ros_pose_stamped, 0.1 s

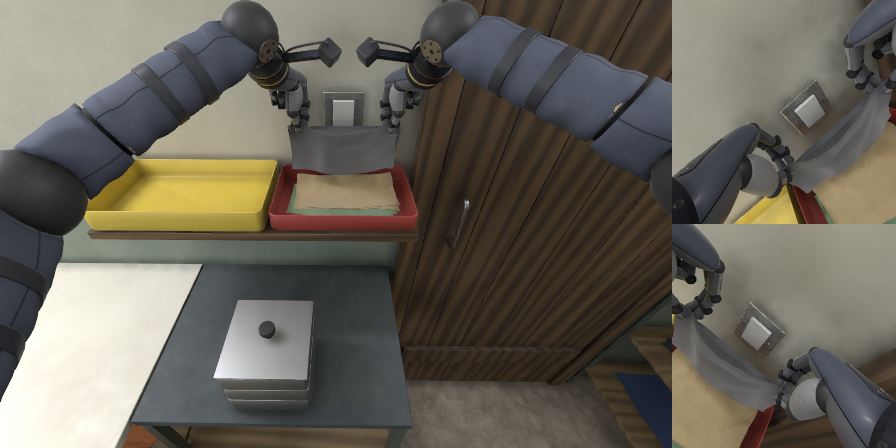R 722 -112 489, 17 3 -98, 98 13 17, 1, tips 16 42 123, 23 58 125, 6 57 124, -10 43 56, -22 42 51. L 724 75 488, 17 -3 -98, -97 15 -17, 0, tips 16 -42 122, 23 -57 125, 6 -56 124, -10 -43 56, -22 -42 51. Base. Head 0 40. Camera 135 0 722, 77 0 -64, 0 -100 0
right_pose: {position: {x: 0.7223, y: -0.1119, z: 0.4886}, orientation: {x: 0.655, y: 0.750, z: 0.069, w: 0.054}}
right_gripper: {position: 0.0009}
right_thumb: {thumb_x: 0.0158, thumb_y: 0.0415, thumb_z: 0.1226}
right_index: {index_x: 0.0232, index_y: 0.0578, index_z: 0.1245}
right_middle: {middle_x: 0.0061, middle_y: 0.0571, middle_z: 0.1243}
right_ring: {ring_x: -0.0100, ring_y: 0.0427, ring_z: 0.0556}
right_little: {little_x: -0.0219, little_y: 0.0421, little_z: 0.0507}
left_pose: {position: {x: 0.7241, y: 0.0748, z: 0.4881}, orientation: {x: -0.650, y: 0.755, z: -0.068, w: 0.054}}
left_gripper: {position: 0.0002}
left_thumb: {thumb_x: 0.0160, thumb_y: -0.0416, thumb_z: 0.1222}
left_index: {index_x: 0.0234, index_y: -0.0574, index_z: 0.1248}
left_middle: {middle_x: 0.0064, middle_y: -0.0561, middle_z: 0.1237}
left_ring: {ring_x: -0.0101, ring_y: -0.0426, ring_z: 0.0558}
left_little: {little_x: -0.0219, little_y: -0.0415, little_z: 0.0509}
base: {forward: 0.0000, left: 0.0000, turn_left: 0.000}
head: {pan: -0.001, tilt: 0.697}

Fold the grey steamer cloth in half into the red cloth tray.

right_pose: {position: {x: 0.7215, y: -0.1119, z: 0.4824}, orientation: {x: 0.655, y: 0.750, z: 0.069, w: 0.054}}
right_gripper: {position: 0.0000}
right_thumb: {thumb_x: 0.0160, thumb_y: 0.0499, thumb_z: 0.1194}
right_index: {index_x: 0.0227, index_y: 0.0538, index_z: 0.1228}
right_middle: {middle_x: 0.0058, middle_y: 0.0522, middle_z: 0.1221}
right_ring: {ring_x: -0.0101, ring_y: 0.0429, ring_z: 0.0554}
right_little: {little_x: -0.0216, little_y: 0.0421, little_z: 0.0506}
left_pose: {position: {x: 0.7232, y: 0.0754, z: 0.4825}, orientation: {x: -0.650, y: 0.755, z: -0.068, w: 0.054}}
left_gripper: {position: 0.0000}
left_thumb: {thumb_x: 0.0169, thumb_y: -0.0495, thumb_z: 0.1192}
left_index: {index_x: 0.0223, index_y: -0.0513, index_z: 0.1226}
left_middle: {middle_x: 0.0059, middle_y: -0.0532, middle_z: 0.1225}
left_ring: {ring_x: -0.0098, ring_y: -0.0424, ring_z: 0.0558}
left_little: {little_x: -0.0214, little_y: -0.0409, little_z: 0.0515}
base: {forward: 0.0002, left: 0.0000, turn_left: 0.000}
head: {pan: 0.001, tilt: 0.697}
